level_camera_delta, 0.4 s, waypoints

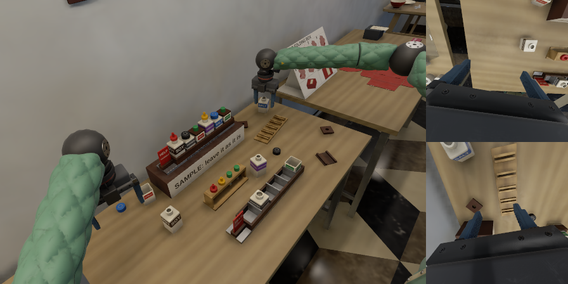R 181 658 1047, 0 100 -1, 85 0 -53, 69. L -291 541 400, 0 100 0, 79 0 61, 110. Camera 807, -6 64 77, 100 9 0

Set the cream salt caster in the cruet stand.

R526530652501493500500 L500500500500500500500
